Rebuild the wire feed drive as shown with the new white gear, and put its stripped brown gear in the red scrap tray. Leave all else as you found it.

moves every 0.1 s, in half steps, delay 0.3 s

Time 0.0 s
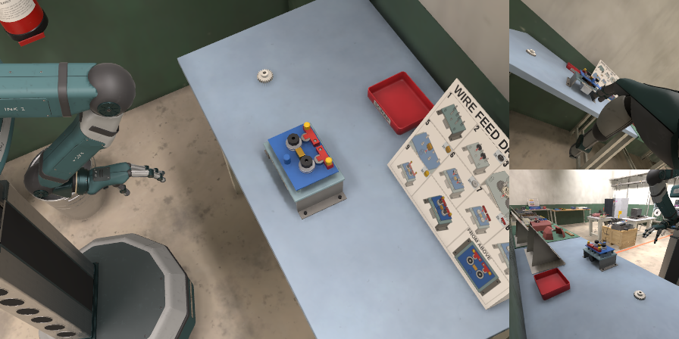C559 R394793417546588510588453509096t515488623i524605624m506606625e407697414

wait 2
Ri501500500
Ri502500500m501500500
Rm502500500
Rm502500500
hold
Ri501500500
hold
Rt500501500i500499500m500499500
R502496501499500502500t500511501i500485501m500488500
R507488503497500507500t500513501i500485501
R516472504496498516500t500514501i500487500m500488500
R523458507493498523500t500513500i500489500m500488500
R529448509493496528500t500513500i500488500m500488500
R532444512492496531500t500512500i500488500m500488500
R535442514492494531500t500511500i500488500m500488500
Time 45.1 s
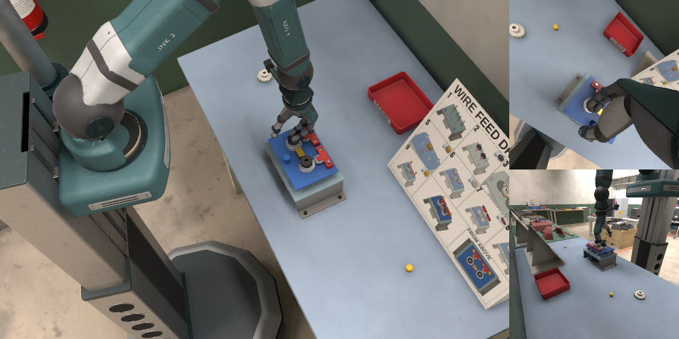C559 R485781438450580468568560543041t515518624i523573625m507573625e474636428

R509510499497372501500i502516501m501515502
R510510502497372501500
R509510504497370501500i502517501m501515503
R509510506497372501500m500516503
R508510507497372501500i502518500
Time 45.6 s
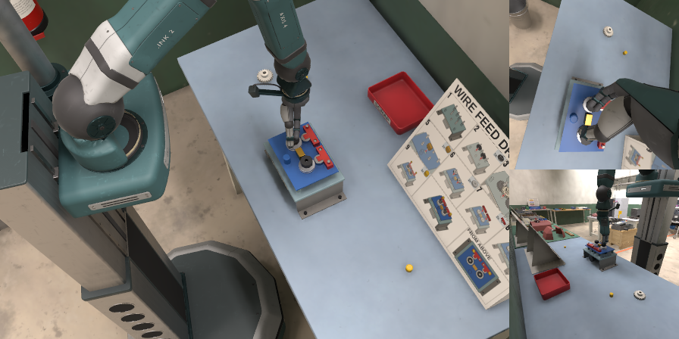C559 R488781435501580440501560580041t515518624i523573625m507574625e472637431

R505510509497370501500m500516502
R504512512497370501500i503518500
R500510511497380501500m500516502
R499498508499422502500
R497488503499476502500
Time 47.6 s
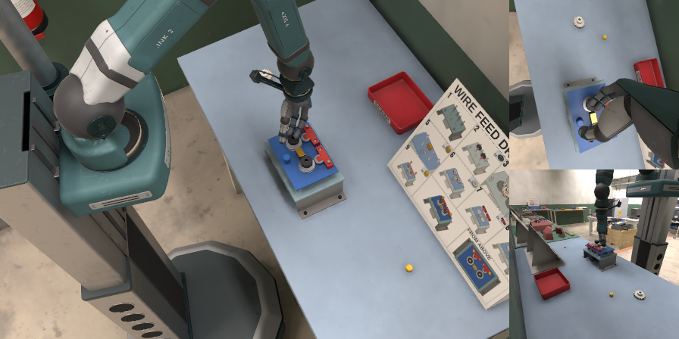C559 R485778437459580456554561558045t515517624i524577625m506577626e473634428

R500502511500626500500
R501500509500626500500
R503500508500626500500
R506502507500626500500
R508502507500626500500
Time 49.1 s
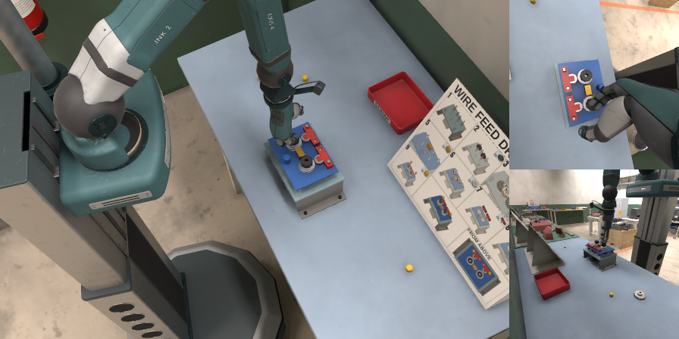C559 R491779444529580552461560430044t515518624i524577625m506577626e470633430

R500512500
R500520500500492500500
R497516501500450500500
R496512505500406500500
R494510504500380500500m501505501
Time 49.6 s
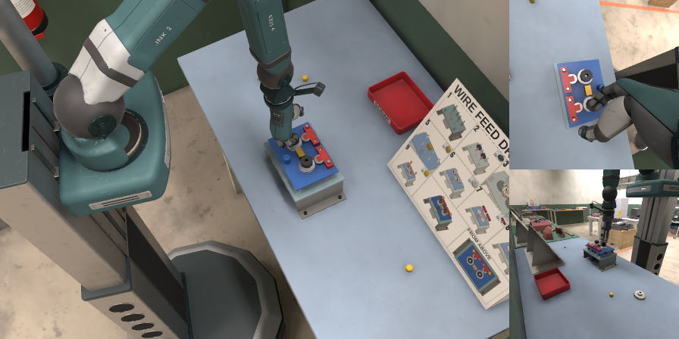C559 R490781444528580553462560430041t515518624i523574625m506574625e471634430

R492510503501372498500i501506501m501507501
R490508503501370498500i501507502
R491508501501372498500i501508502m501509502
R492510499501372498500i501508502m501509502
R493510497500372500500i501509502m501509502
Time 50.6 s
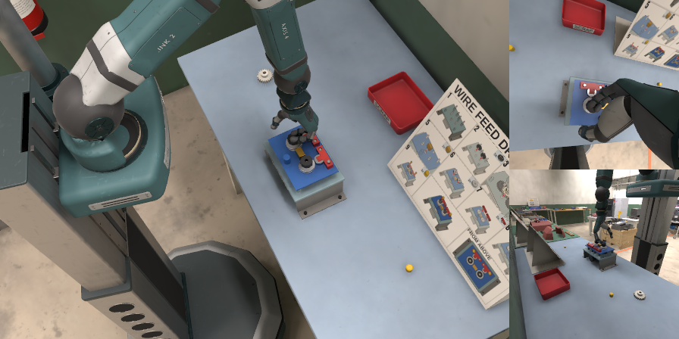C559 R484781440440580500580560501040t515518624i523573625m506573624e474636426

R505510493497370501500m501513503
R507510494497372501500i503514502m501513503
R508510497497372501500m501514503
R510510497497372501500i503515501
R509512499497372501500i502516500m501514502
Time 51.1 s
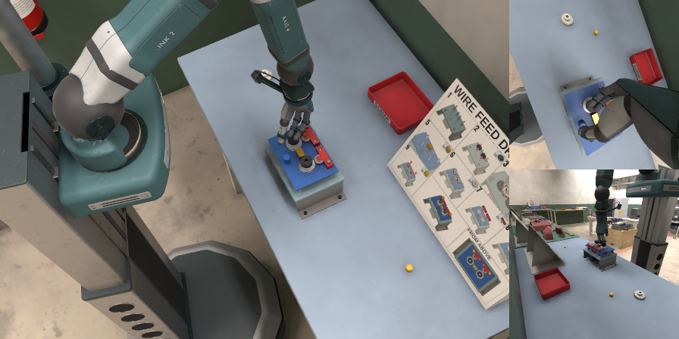C559 R487781436475581446535559572041t515518624i523573625m507574625e473636429

R508512501497372501500i502516500m500514502
R509512504497372503500i502517500m500515502
R509512506497372503500
R506512507497372501500i502517500m500515502
R505512509499372502500
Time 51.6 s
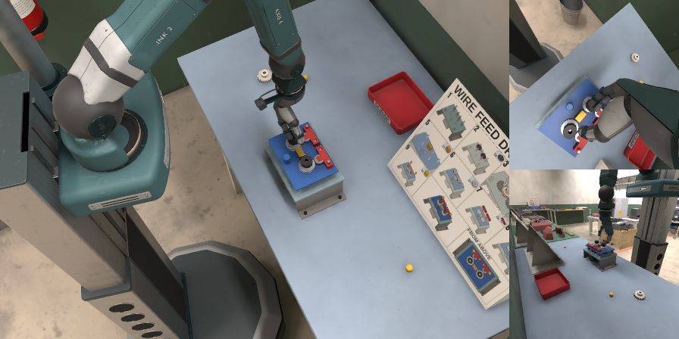C559 R491780436538580453451560563042t515518624i524574625m507575625e470636433

R503510510499380502500i502517501m500515502
R500500506499420502500m500515502
R499490502500474500500
R497490497500542500500i501514500
R495496491500594500500i501510499m500507500
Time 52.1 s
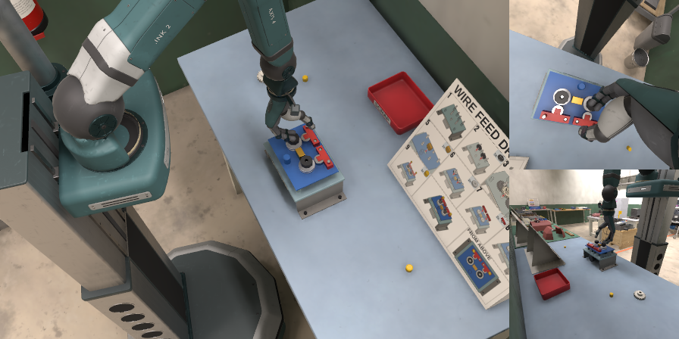C559 R493780440560580503420560496044t515518624i524577625m507577625e469635433

R495500490500622500500i500504499m500501500
R495502490500628500500i499500500m500497500
R497502492500628500500i499497500m500494500
R492502493500626500500i499495500m500491499
R491502496500626500500i499493500m500491499
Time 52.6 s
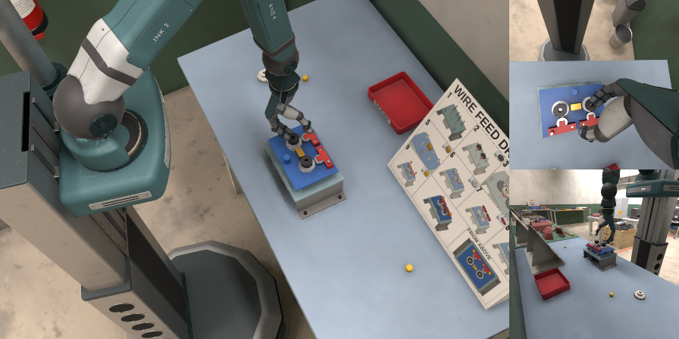C559 R492778437548580463437560548055t515517624i525588626m507588627e469633432

R490500498500626500500i499492500m500494499
R492500499500626500500
R491500501500626500500i500496499
R490502503500626500500i500498500
R491502505500626500500
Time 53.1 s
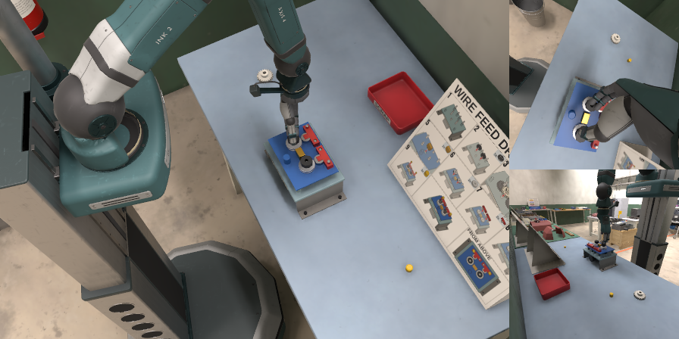C559 R488778436488580441515560578045t515517624i524578626m506577626e471634430

R494500509501626498500
R496500509501626498500
R496502509500626500500
R498502510500626500500
R503502510500626500500
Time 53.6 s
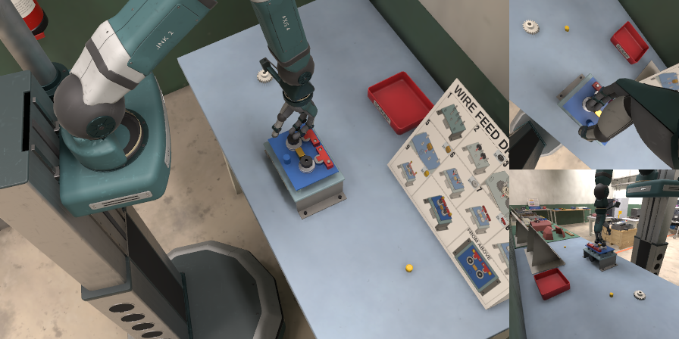C559 R484778438444580478574560529044t515518624i524576626m506577626e473634427

R505500509500626500500
R506500507500626500500
R508502507500626500500
R509504506500626500500
R507504503500626500500
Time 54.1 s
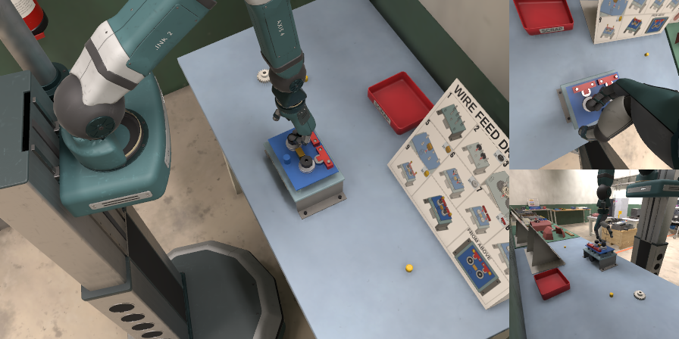C559 R485779443455580540559560446044t515518624i524576626m506577626e473633426

R509502499500628500500
R509502499500618500500
R507502498500578500500
R503500499500532500500
hold
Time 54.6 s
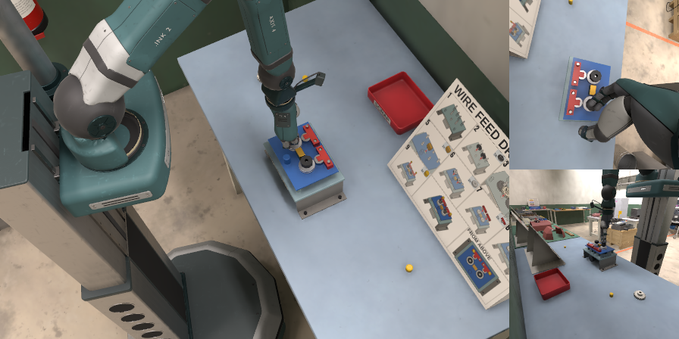C559 R490779444522580556471560426044t515518624i524576626m506577626e470633430

hold
R500512500
R500520500500490500500
R497518501500450500500
R496512505500404500500
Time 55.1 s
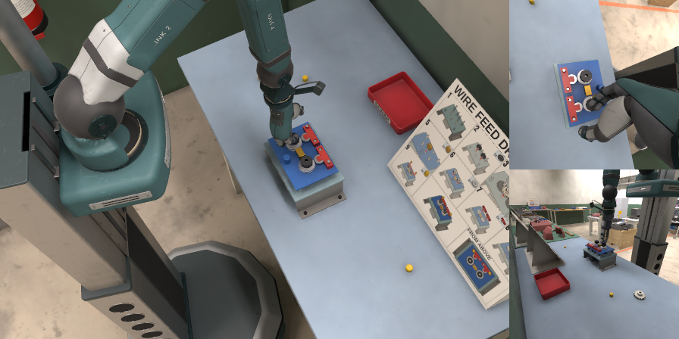C559 R491780444530580552461560431044t515518624i524576626m506577626e470634430

R493510506500378500500i501506500m500505501
R492508503501372498500i501507501m500507502
R491508501501372498500i501508501
R492508499501372498500i501509501m501509502
R493508497500372500500i501509501m501509502
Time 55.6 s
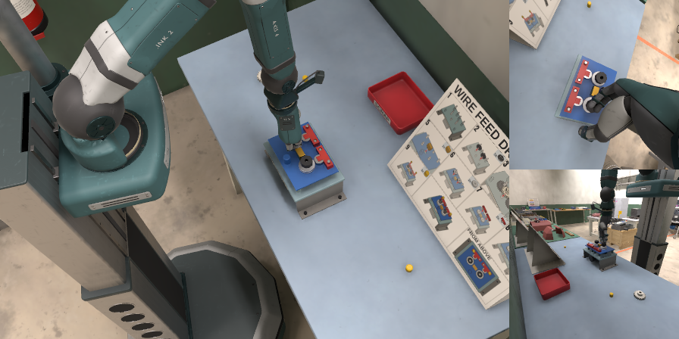C559 R487781444484580558520560422039t515518624i523572624m506572624e473635428

R493508495500370500500i501510501m501510502
R496508494501370498500i501511501m501511502
R497510492501372498500
R501510492500372500500i502512502m502512503
R503508493499372502500i502513502
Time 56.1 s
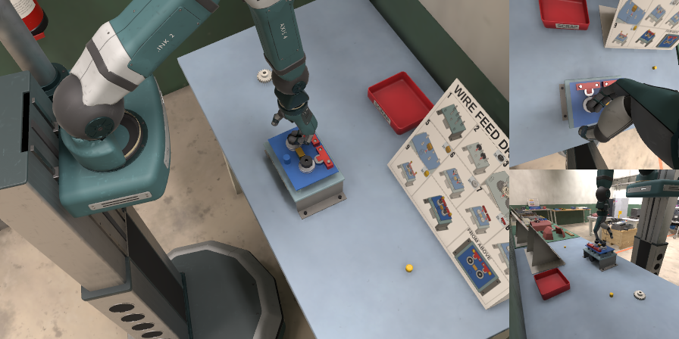C559 R484781441441580512578560484040t515518624i523573624m506573624e474636426

R505508493499372502500m502513503
R505510493500372500500i502514501m502514502
R507510494500370500500i502515501
R508510497497370501500m501514502
R509510499497372501500i502516501m501514502
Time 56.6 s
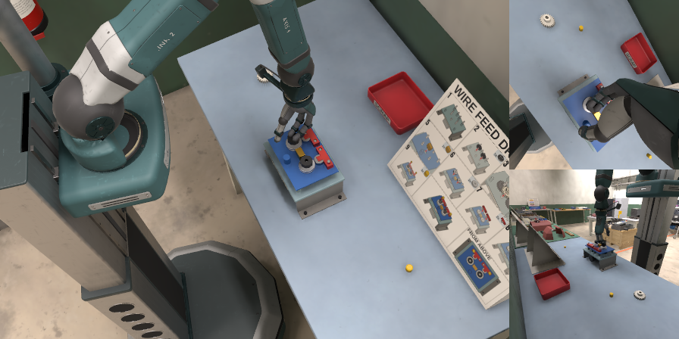C559 R486780436463580453550560563041t515518624i524573625m507574625e473636429

R510510502497372501500m501514502
R509510504497372501500i502517500m501515502
R509510506497372501500
R508512507497372501500i502518500
R505512509497370501500m501515502
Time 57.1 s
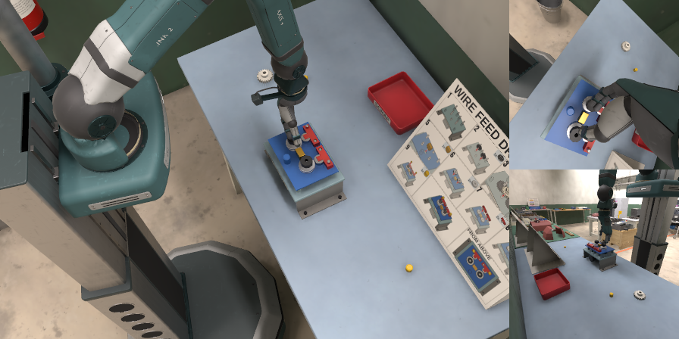C559 R491780436527580446466560572042t515518624i524574625m507575625e471636432

R503512510497372501500m500515502
R501510509497380501500i502518500m500516502
R500498506497422501500
R499488502499474502500
R497490497499542502500m500512502
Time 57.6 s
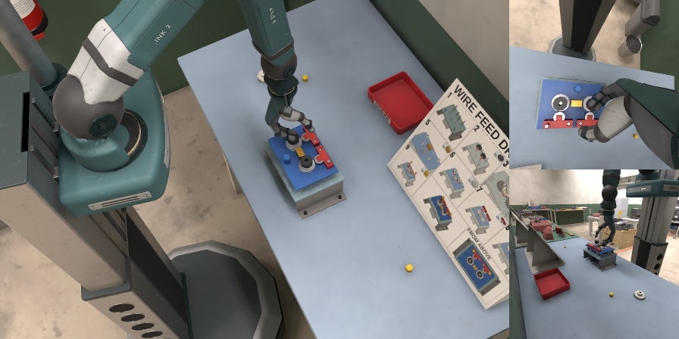C559 R493780440560579493421561510043t515518624i524575625m507575625e469635433

R497496490500594500500i500508500m500506501
R495502490500622500500i499502500m500500501
R497502490500628500500i499498501m500497500
R497502492500628500500i499496501m500494500
R494502493500626500500i499494501m499492499
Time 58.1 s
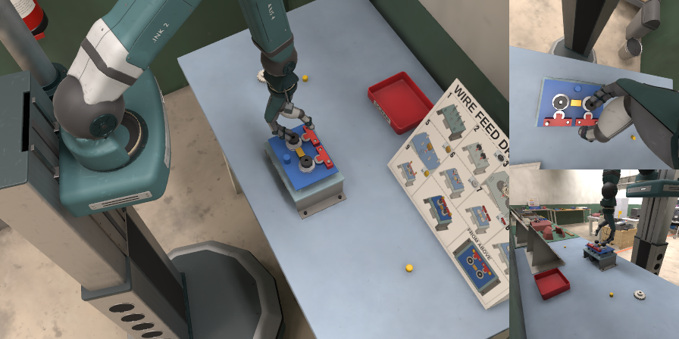C559 R493778438555580475427560533056t515517624i525589625m507588627e468633433

R491502496501626498500i499493500m500492498
R491500496500626500500i500492499m500494498
R490500498500626500500i500494499
R491500501500626500500
R491502505500626500500
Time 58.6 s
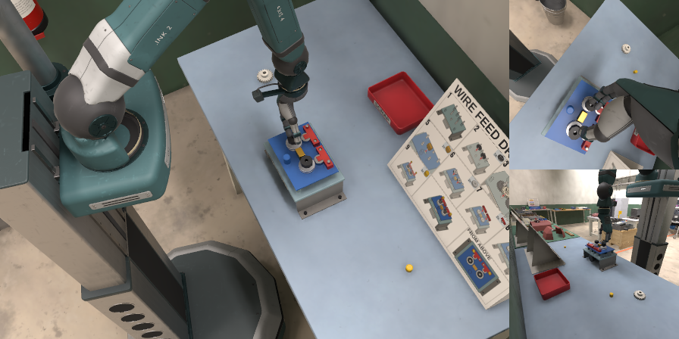C559 R489778435502580440498560580047t515517624i524580626m507578625e471634430

R491502505500626500500
R493502508500626500500
R494500509501626498500
R498500510501626498500
R500500511500626500500
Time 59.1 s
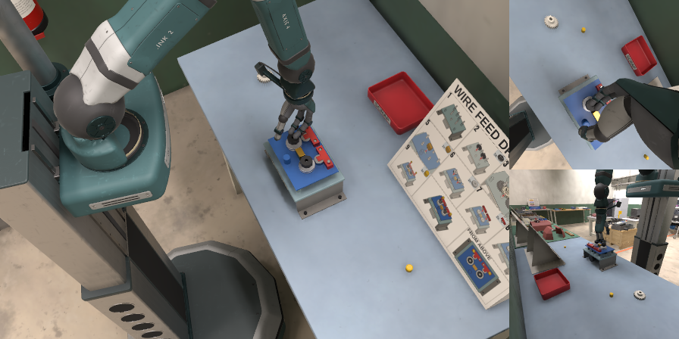C559 R484778438446580472570561537044t515517624i524577626m507577625e473634427

R503502510500626500500
R505502509500626500500
R506502507500626500500
R506502507500626500500
R507502505500626500500
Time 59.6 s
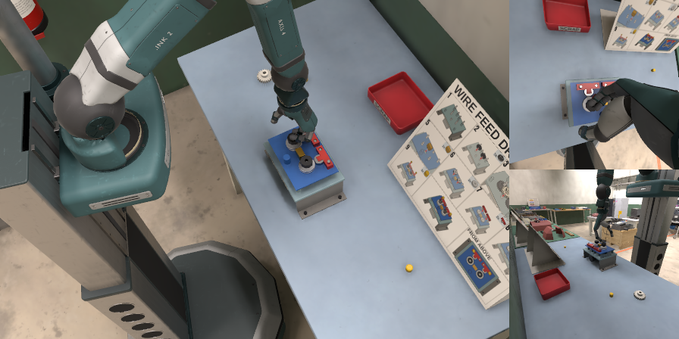C559 R485778443451580535565560453044t515517624i524577626m507577625e473633426

R509502504500626500500
R511502500500626500500
R510502497500618500500
R505502498500578500500
R503502499500532500500
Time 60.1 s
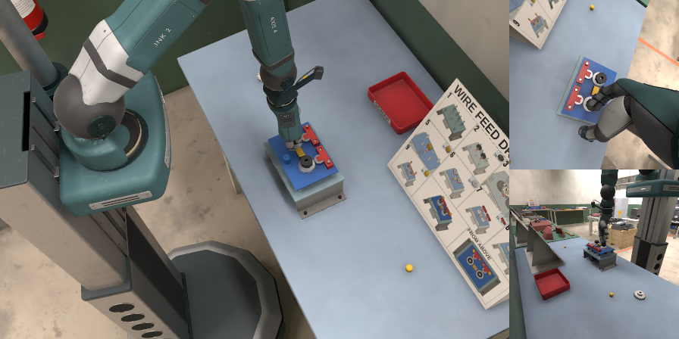C559 R489779445510580559487560421044t515517624i524577626m507577625e471633429

hold
hold
R500510500
R499518502500492500500
R497516503500450500500
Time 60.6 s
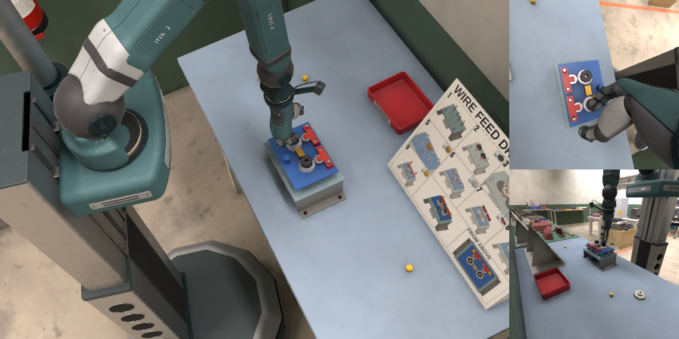C559 R491779444529580553461560430044t515517624i524577626m507577625e470633430

R496512505500406500500
R491510505500380500500i500505501m500504502
R491508505501374498500i500506501m500506502
R490508503501372498500i500507501
R490508498501370498500i501508501m500507502
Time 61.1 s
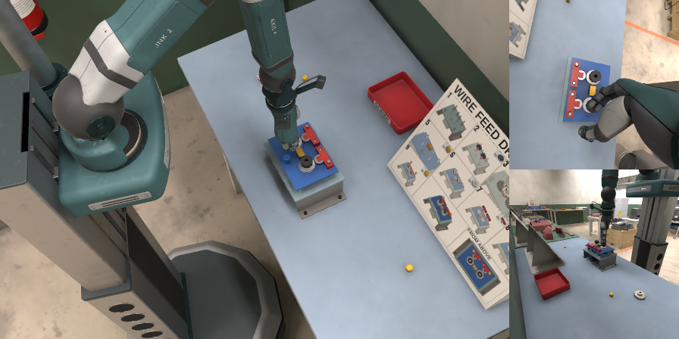C559 R489781444504580560493560420040t515517624i523572625m506572624e472634429

R491508496500372500500i501508501m501508502
R493508495500372500500i501509501m501509502
R494508493500372500500i501510501m501510502
R497508490500372500500
R499508491500372500500i502511501m501511502
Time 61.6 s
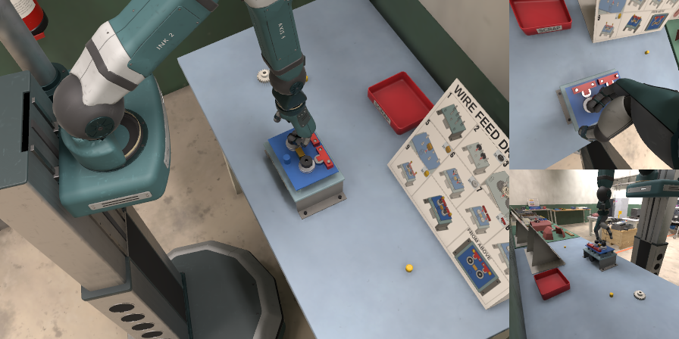C559 R485780442445580525572560467040t515518624i523573625m506573624e474635426

R502508490500372500500i502512502m501511503
R506508491500370500500m501512503
R507510494499370502500i502513502m501513503
R509510495497372501500
R509510495497372501500i502514501m501513502
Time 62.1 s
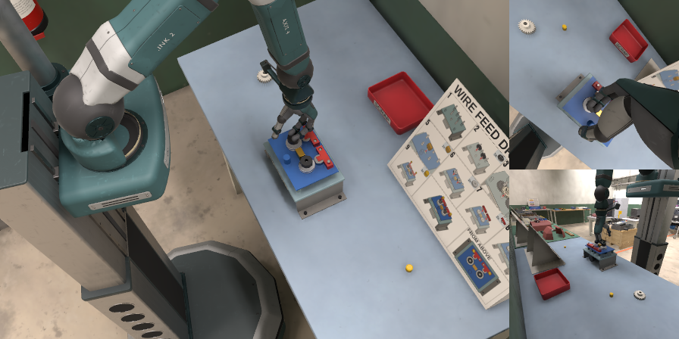C559 R485780437450580468568560543041t515518624i524573625m506573625e474636427

R510510497499372502500i502515501m501514502
R511510500497372501500i501516500
R510510502497372501500m501514501
R509510504497372501500i501517500
R508512507497372501500m501514501
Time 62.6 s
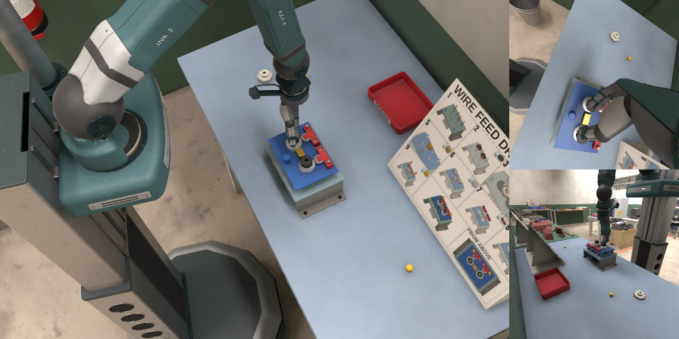C559 R490780435514580442482560578041t515518624i524573626m507574625e471636432

R506512511497372501500m501514502
R505512510497372501500i501516500
R505510510499380502500i501517500
R502498507500422500500m500514502
R501488503501474498500m500513502
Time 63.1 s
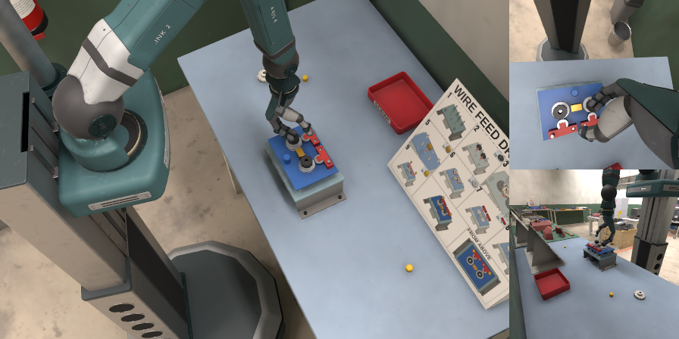C559 R493780439559580486422560518043t515518624i524576625m507576625e469635433

R499490497507536492500
R498496493515582484500i500506500m500504501
R499500491524606484500i500502500m500499500
R501504492527610485500i499499500m500496500
R500506494532610489500i499497501m500492499
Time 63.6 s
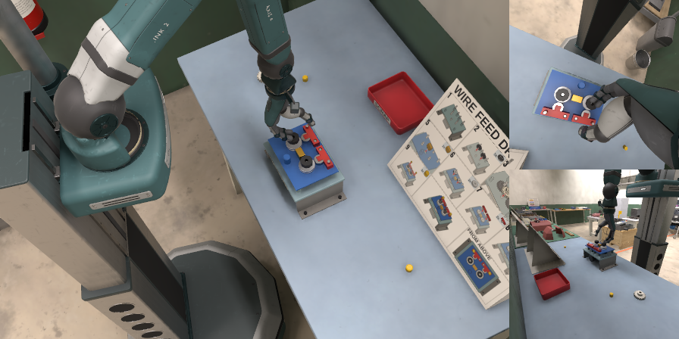C559 R493777440563578498423563507055t515517624i525587625m507588627e468632432

R498506495536610490500i499497501m500491499
R493506497539608494500i499495500
R494506500542606497500i499496499m500496499
R493508502546604499500i500496499
R493508502551602501500
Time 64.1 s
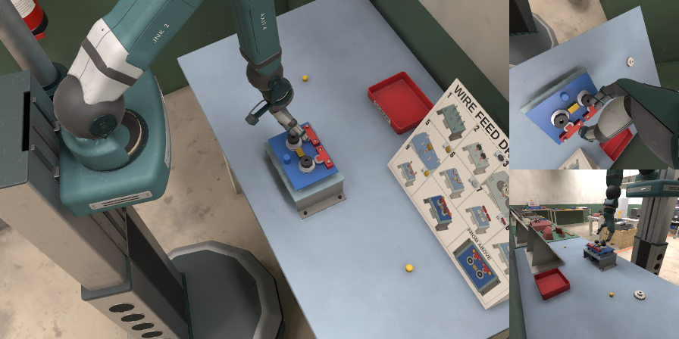C559 R492778437549578460474556578048t515517624i524582626m507579626e469632431

R493508506555600502500i500498500
R493508506558598506500i500499500
R494508509562594507500
R497508507562586507500
R500504506542556503500
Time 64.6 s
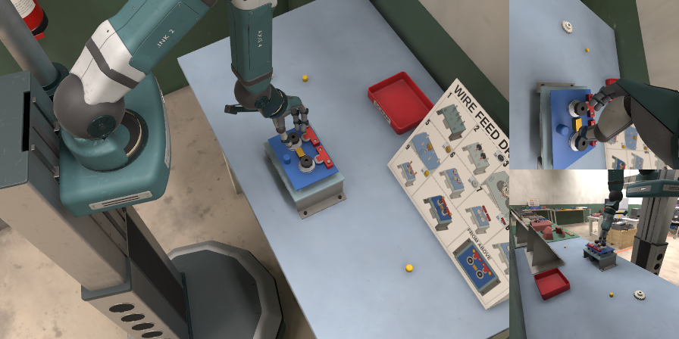C559 R489780438513594470554519582044t515517624i524577625m507577625e472635429

R499502502
hold
R500500500500500500500
R500500500
hold
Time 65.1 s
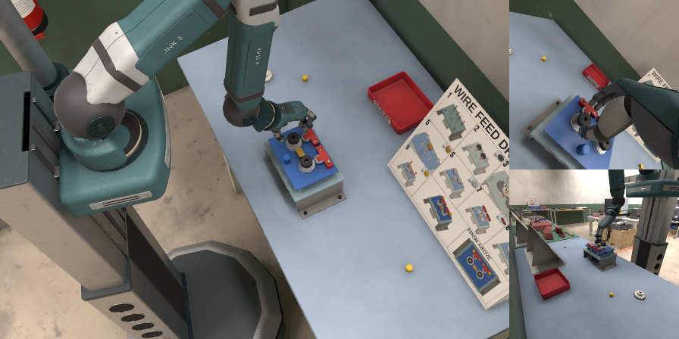C559 R488782440502600501587498549044t515518624i524577625m507577625e477643429

R500502500
R500510500
R501520498
R501524498
R501524498
R500514500
R498506499
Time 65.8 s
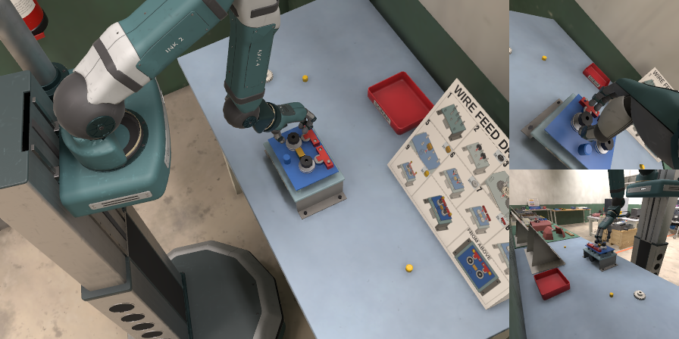C559 R488784440502600501587498549044t515518624i524577625m507577625e478646430

hold
Rt500504500i500495500m500495500
hold
Rt500504500i500495500m500495500
Rt500503500i500495500m500495500
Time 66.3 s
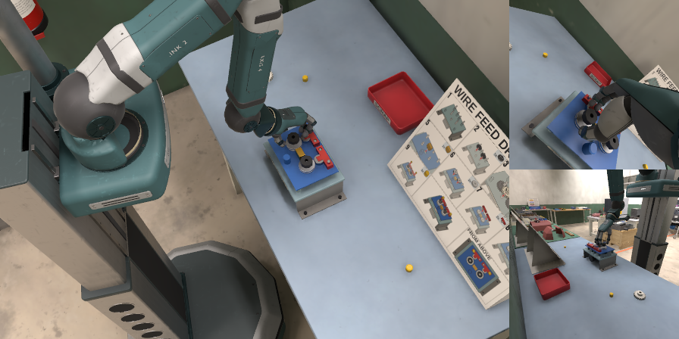C559 R488787440502600501587498549042t515518624i524575625m507575625e479648430

Rt500503500i500495500m500495500
Rt500503500i500495500m500495500
Rt500503500i500495500m500495500
Rt500503500i500495500m500495500
Rt500504500i500495500m499500500
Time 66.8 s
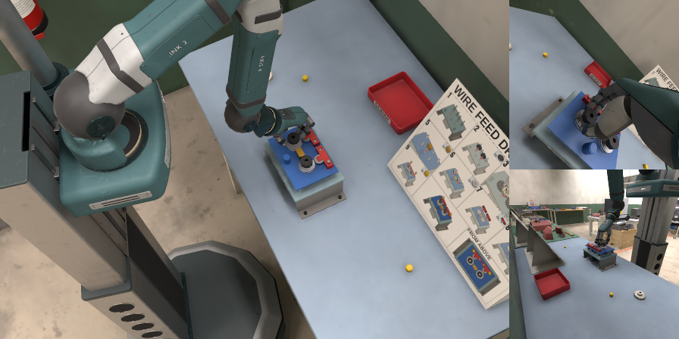C559 R488787440502600501587498549030t516523624i524568625m507568625e479648430

Rt500501500i500499500m500498499
Rt500506499i499497499m500496498
Rt501510498i499495498m500493498
hold
Rt500511498i499494499m499492498
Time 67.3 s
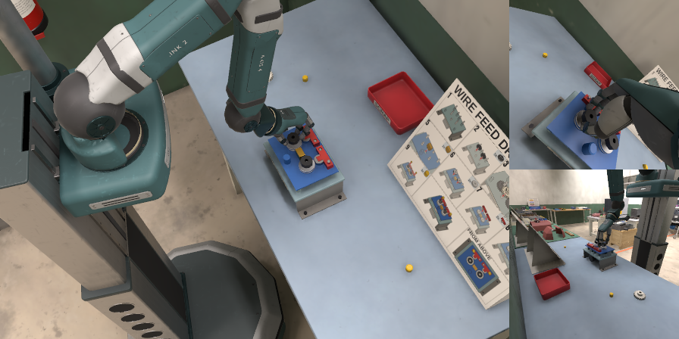C559 R488787440502600501587498549024t515526624i524564626m507565625e479648430

Ri499494498
hold
Rt501512497i499493498
Rm500492497
R498496499
R498494499
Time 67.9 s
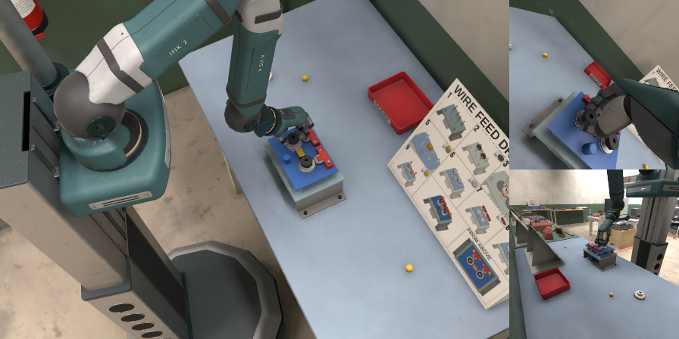C559 R488787440502600501587498549023t515526624i524564625m506564626e479648430

hold
hold
R502498501
hold
hold
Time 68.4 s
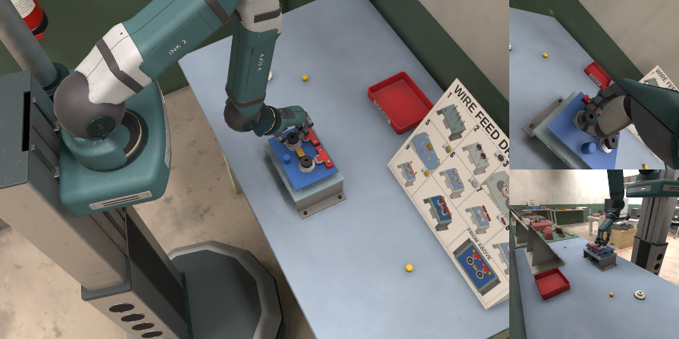C559 R488786440502600501587498549022t515526624i524563625m506564626e478647430

R501490498
R497482503500498500500
R488474521500492500500
R478474545500484500500
R464482570500476500500
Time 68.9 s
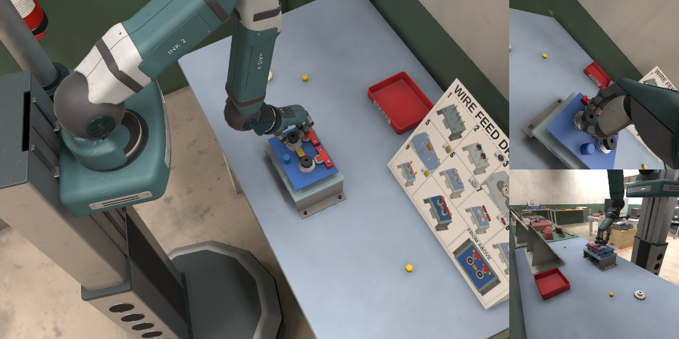C559 R488784440502600501587498549022t515526624i524563625m506564626e478645430

R455494588500472500500
R450508594500470500500
R450522594500470500500
R453542587500474500500
R458558580502478501500
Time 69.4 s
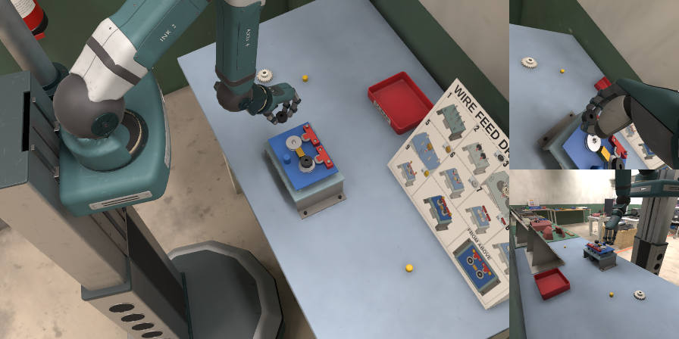C559 R480781457502600501575498566022t515526624i524563625m506564626e467641442

R461572571502480501500
R464578565500482500500
R465582562500484500500
R467580558502486501500
R476572540502490501500
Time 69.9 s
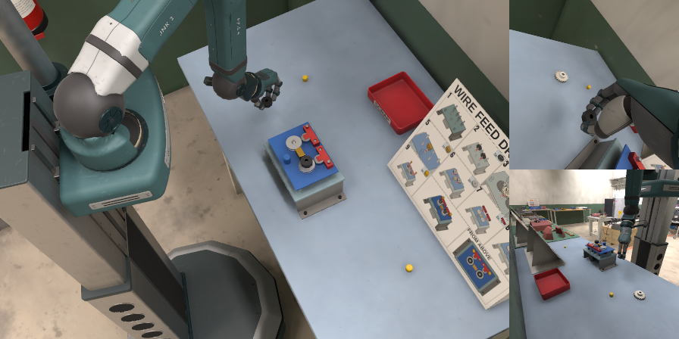C559 R470796477501600501561499580022t515526624i524563625m506564626e460656456

R485562522500494500500
R494546509
R497530503
R498514499
hold
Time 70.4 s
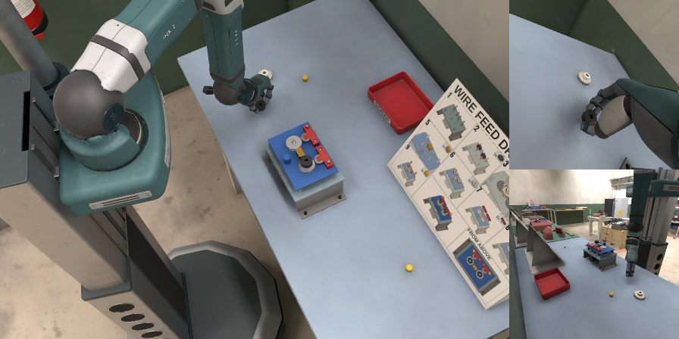C559 R465813485501600501554499584022t515526624i524563625m506564626e455671463

hold
hold
Rt500507498i500497499m500496498
Rt500501500i500499500m500499500
Rt500498500i500502500m500502500
Rt500496500i500505500m500504500
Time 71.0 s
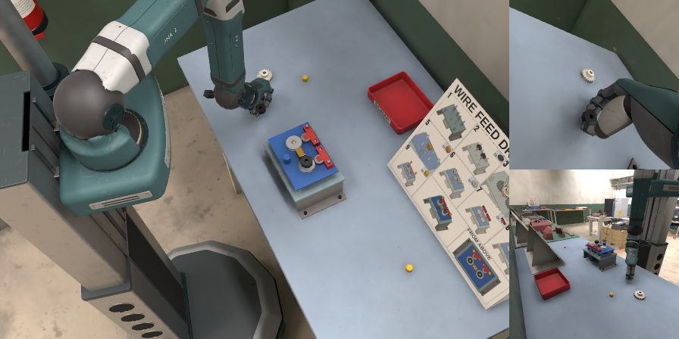C559 R465816485501600501554499584023t515526624i524563625m506564626e455675463

Rt500491500i500513500m500512500
Rt500491500m500512500
Rt500496500i500507500m500507500
hold
Rt500501500
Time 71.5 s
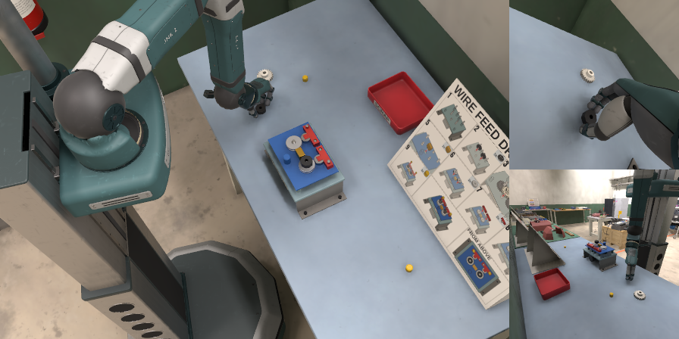C559 R465816485501600501554499584039t515519625i524572626m506573626e455675463

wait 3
R500480500
R500460500
R504442495502504501500
R508438484503510503500
R516438470504518506500
R521440457506524507500
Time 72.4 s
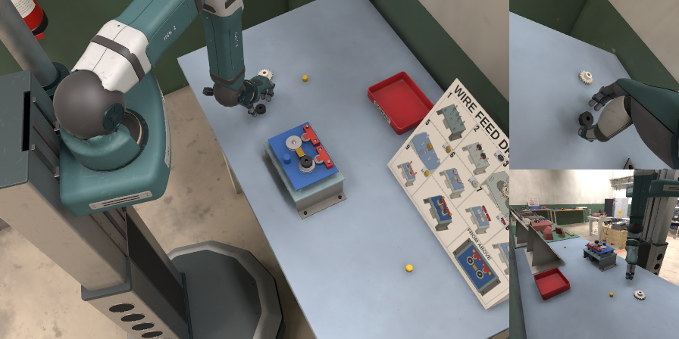C559 R465812486501600501554498584045t515517625i524576626m506577626e455671463

R525440452508528507500
R526442450510530508500
R526444450509530510500
R527446448507532509500
R532450441508532507500
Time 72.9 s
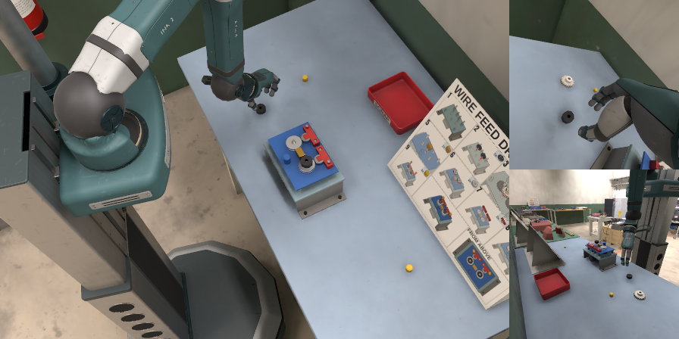C559 R470794477496600507569497572045t515517625i524576626m506577626e460654455

R534458434509534506500
R538472425509536506500
R540486419507538505500
R542496415507538505500
R543500412505538504500
